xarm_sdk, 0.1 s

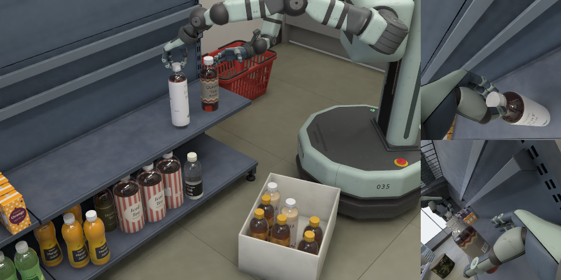R 543 -113 536, 22 98 -1, 98 -22 0, 81, tips 13 -11 103, 17 89 104, 4 89 105, -10 90 102. L 724 106 627, 1 1 -100, -95 32 0, 24, tips 12 -19 105, 19 -55 106, 3 -56 106, -10 -49 102. Camera 599 1616 1350, 1 -83 -56, -100 1 -3
right.set_servo_cartesian([543.5, -112.9, 536.3, -164.3, -89.4, 61.6])
right.set_gripper_position(850)
right.move_thumb(12.9, -11.0, 103.1)
right.move_index(17.3, 89.3, 104.1)
right.move_middle(3.7, 89.1, 105.4)
right.move_ring(-10.2, 89.9, 102.4)
left.set_servo_cartesian([723.8, 106.0, 627.1, -179.9, 0.7, -108.5])
left.set_gripper_position(250)
left.move_thumb(12.4, -19.0, 104.6)
left.move_index(18.7, -54.6, 105.7)
left.move_middle(2.7, -55.9, 105.7)
left.move_ring(-10.1, -49.3, 101.8)

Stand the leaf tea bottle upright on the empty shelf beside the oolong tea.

right.set_servo_cartesian([543.3, -112.8, 536.6, -170.7, -89.3, 68.0])
right.move_thumb(12.9, -11.4, 103.2)
right.move_index(17.2, 89.5, 104.1)
right.move_middle(3.7, 89.3, 105.3)
right.move_ring(-10.1, 89.9, 102.4)
left.set_servo_cartesian([722.7, 106.5, 628.4, -179.0, 2.2, -108.5])
left.set_gripper_position(97)
left.move_thumb(14.2, -44.3, 96.5)
left.move_index(17.1, -38.1, 99.8)
left.move_middle(3.5, -45.2, 101.1)
left.move_ring(-10.1, -49.2, 101.8)
